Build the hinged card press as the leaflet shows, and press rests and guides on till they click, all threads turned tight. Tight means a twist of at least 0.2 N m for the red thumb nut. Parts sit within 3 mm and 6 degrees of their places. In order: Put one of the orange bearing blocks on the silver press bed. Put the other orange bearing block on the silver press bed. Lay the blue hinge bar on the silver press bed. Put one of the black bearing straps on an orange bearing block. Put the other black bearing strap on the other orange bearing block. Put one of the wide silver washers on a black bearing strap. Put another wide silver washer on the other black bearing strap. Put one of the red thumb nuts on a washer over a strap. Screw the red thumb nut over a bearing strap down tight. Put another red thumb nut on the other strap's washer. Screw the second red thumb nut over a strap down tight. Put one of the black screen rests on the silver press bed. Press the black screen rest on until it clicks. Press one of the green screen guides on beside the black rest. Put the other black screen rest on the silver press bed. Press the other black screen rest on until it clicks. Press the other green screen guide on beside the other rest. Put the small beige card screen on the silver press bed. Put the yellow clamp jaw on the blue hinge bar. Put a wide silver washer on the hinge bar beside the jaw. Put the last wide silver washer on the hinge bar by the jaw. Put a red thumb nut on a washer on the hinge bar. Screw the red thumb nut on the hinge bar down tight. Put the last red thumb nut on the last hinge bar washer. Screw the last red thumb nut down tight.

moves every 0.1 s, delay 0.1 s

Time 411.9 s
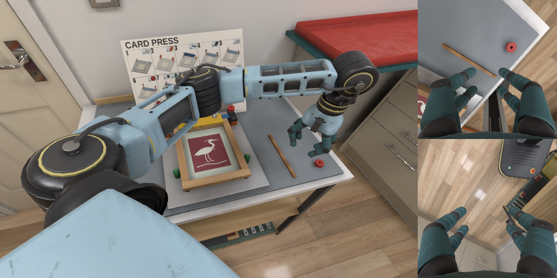C550 R608595222500600500423500563070t519457631i519543631m481543631r481457631e596551147 L572605333499600500574501433036t519526631i519473631m481474631r481526631e494563337 E546550

L542532485501495498500
L526536491501497498500
L512532496
L504525499
L500517500
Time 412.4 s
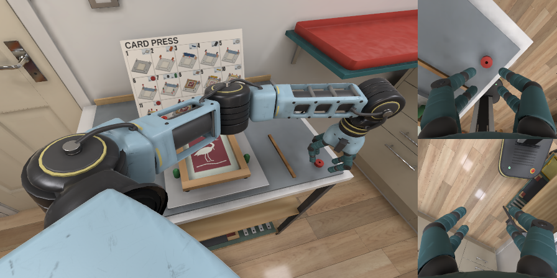C550 R608595222500600500423500563070t519457631i519543631m481543631r481457631e595551147 L586617328499600500578501437036t519526631i519473631m481474631r481526631e509564327 E546550

L499510500
L499506501
L499504501
hold
hold
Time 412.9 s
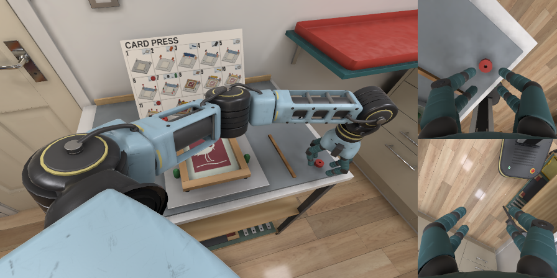C550 R608595222500600500423500563070t519457631i519543631m481543631r481457631e596551147 L586620328500600500578500437036t519526631i519473631m481474631r481526631e509566326 E546550

L498500500
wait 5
L498500501
hold
hold
L498499500
hold
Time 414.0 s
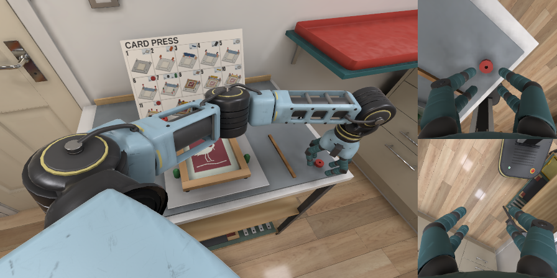C550 R608595222500600500423500563070t519457631i519543631m481543631r481457631e596551147 L586621328500600500578500437036t519526631i519473631m481474631r481526631e509567326 E546550

hold
L498507501500499500500
L498514502
L498517502
L498515502
hold
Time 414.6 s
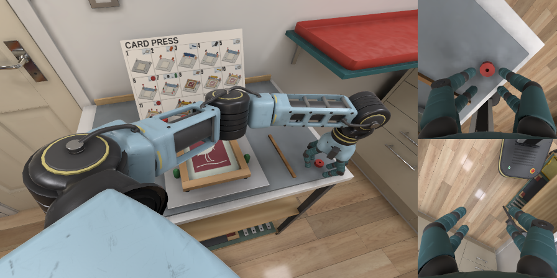C550 R608595222500600500423500563070t519457631i519543631m481543631r481457631e596551147 L586625329500600500578500438036t519526631i519473631m481474631r481526631e509568326 E546550

L499505500
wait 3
L498499500
hold
hold
Lt500495500i500505500m500505500r500495500
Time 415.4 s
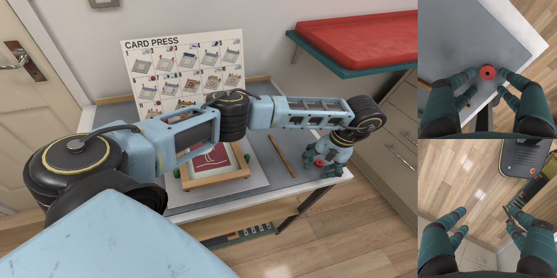C550 R608595222500600500423500563070t519457631i519543631m481543631r481457631e596551147 L586627329500600500578500438036t519526631i519473631m481474631r481526631e509569325 E546550

Lm500510500
Lt500495500i500505500m500504500r500495500
Lt500495500i500505500m500505500r500495500
Lt500495500i500505500m500503500r500495500
Lt500498499i500503499r500497499
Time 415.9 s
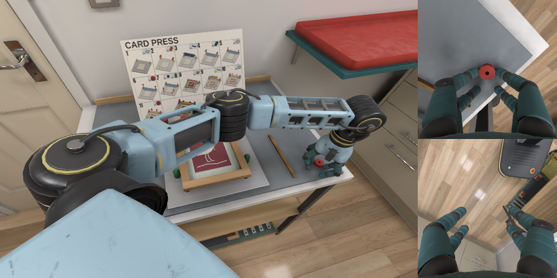C550 R608595222500600500423500563070t519457631i519543631m481543631r481457631e596551147 L586627329500600500578500438024t519520631i519479631m481481631r481520631e509569325 E546550

Lt500494497i500511496m500510496r500490496
Lt500489495i500519492m500517493r500483493
Lt500486494i500522490m500519491r500481491
L499494500t500487495m500513494r500487494
L497488500500498500500t500486495i500522491m500509496r500491496
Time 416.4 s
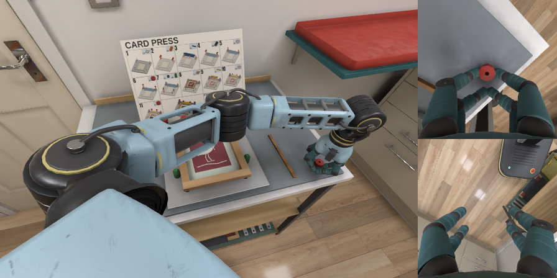C550 R608595222500600500423500563070t519457631i519543631m481543631r481457631e596551147 L586627329500600500578500438019t519517630i519482630m481495626r481506626e509569325 E546550

L491480505500489500500
L483475511500478500500
L473475519500465500500
L464478524500454500500
L459483527499447500500
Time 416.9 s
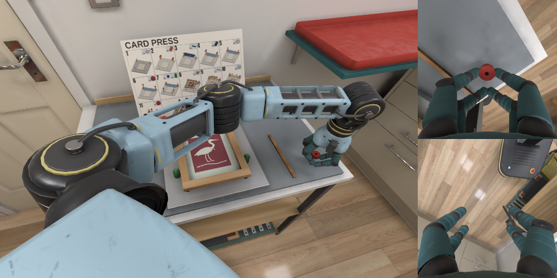C550 R608595222500600500423500563070t519457631i519543631m481543631r481457631e595551147 L579618334500600500594500465019t519517630i519481630m481495626r481506627e502567332 E546550

L457487528499444500500
L457490528499443500500
L457492529500443501500e463507516
L457492529500443501500
L457492529500443501500
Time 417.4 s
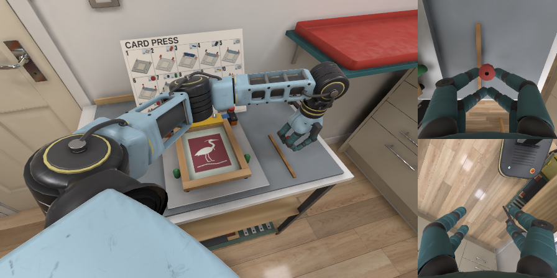C550 R608595222500600500423500563070t519457631i519543631m481543631r481457631e596551147 L563613345501600500592499540019t519517630i519481630m481495626r481506627e487568340 E546550

L457492529499442500500
L457492529499442500500
L457492528499442500500
L457491528500443501500
L457491528500443501500
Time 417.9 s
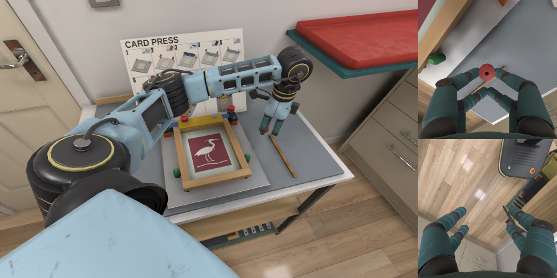C550 R608595222500600500423500563070t519457631i519543631m481543631r481457631e596551147 L548611355501600500543500590019t519517630i519481630m481495626r481506627e475569343 E546550

L457491529500443501500
L457491529499443501500
L457492529499443501500
L458492528500443500500
L458492528500443500500
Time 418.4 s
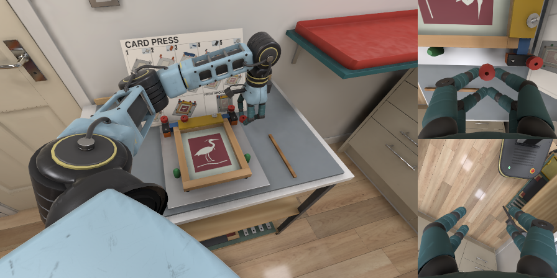C550 R608595222500600500423500563070t519457631i519543631m481543631r481457631e596551147 L532607366500600499468501595019t519517630i519481630m481495626r481506627e461568344 E546550

L458491528500443500500
L457491528500442501500
L457492528500442501500
L458493528500443501500
L462496525500448501500t500487496i500523490
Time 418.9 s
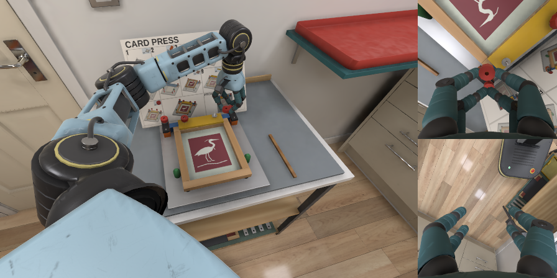C550 R608595222500600500423500563070t519457631i519543631m481543631r481457631e596551147 L514604379500600499407501537019t519517630i519481630m481495626r481506627e448565343 E546550

L467499522500455500500
L476504515500468500500
L485508509500480500500
L492509504
L497508501
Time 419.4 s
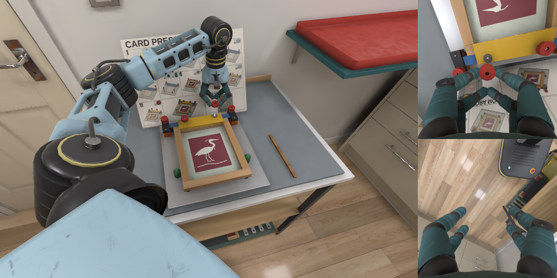C550 R608595222500600500423500563070t519457631i519543631m481543631r481457631e596551147 L505605385501600499400501495019t519517630i519482630m481495626r481506627e443564342 E546550

L499506500
L499504499
L499502499
hold
hold
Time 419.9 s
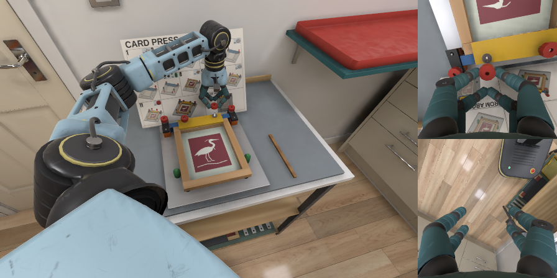C550 R608595222500600500423500563070t519457631i519543631m481543631r481457631e596551147 L505608385500600499400500493019t519517630i519482630m481495626r481506627e443565342 E546550

hold
hold
hold
L501499499
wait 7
L499500496
L499500494
L499500492
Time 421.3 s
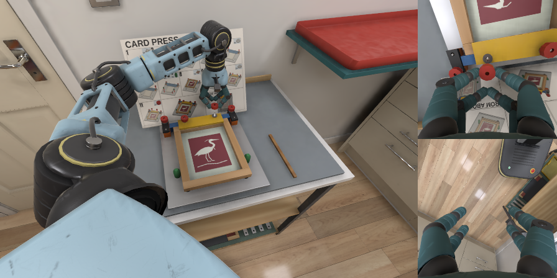C550 R608595222500600500423500563070t519457631i519543631m481543631r481457631e596551147 L505608385500600499400500493019t519517630i519482630m481495626r481506627e443565342 E546550

L500500492
L500500491
L500500492
L500502493
L499504496
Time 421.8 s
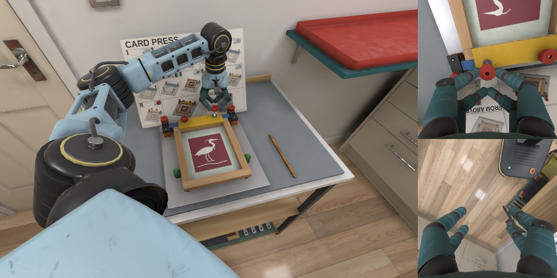C550 R608595222500600500423500563070t519457631i519543631m481543631r481457631e596551147 L505608382500600499400500493019t519517630i519482630m481495626r481506627e441565341 E546550

L499506498
L499507499
L500508499
L500508499501500499500
L499506499
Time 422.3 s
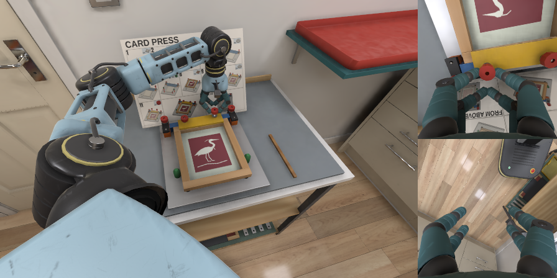C550 R608595222500600500423500563070t519457631i519543631m481543631r481457631e596551147 L505610381500600499400500493019t519517630i519482630m481495626r481506627e441565341 E546550

L499504499
L499501499500500500500
hold
hold
hold
